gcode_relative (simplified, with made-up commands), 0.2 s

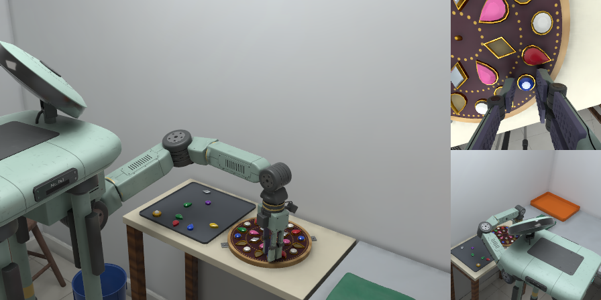R 497 -471 39, 0 0 -100, -47 -88 0, 27. Base. Camera -656 -950 913, 80 44 -41, 49 -87 2

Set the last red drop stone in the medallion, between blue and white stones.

G91 G1 X0.8 Y9.0 Z16.2 A0.0 B0.0 C1.5 S27.3
